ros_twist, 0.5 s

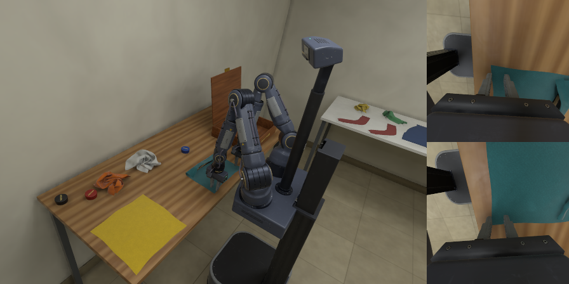R 297 -130 27, 1 0 -100, 100 -1 1, 26. L 301 124 27, 2 0 -100, 100 0 2, 26. Base. Camera -204 1045 1006, 43 -72 -55, -82 -57 11

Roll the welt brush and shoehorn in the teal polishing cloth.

right_twist: {linear: {x: -0.008, y: 0.000, z: -0.019}, angular: {x: 0.00, y: 0.03, z: 0.00}}
right_gripper: {position: 0.026}
left_twist: {linear: {x: -0.007, y: 0.001, z: -0.019}, angular: {x: 0.00, y: 0.03, z: 0.00}}
left_gripper: {position: 0.026}
cmd_vel: {linear: {x: 0.000, y: 0.000}, angular: {z: 0.000}}
